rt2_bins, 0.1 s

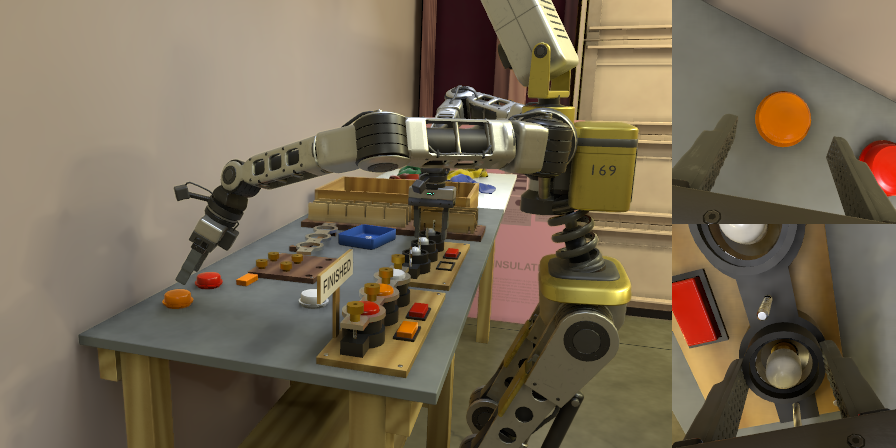R 295 -157 52, 0 0 -100, 100 -2 0, 56. L 672 364 71, 50 12 -86, 24 -97 0, 71. Base. Camera 65 1339 417, 30 -93 -22, -95 -31 0

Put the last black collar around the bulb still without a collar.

0 128 128 128 128 128 128 85 131 129 123 128 128 128 90 128 128 128
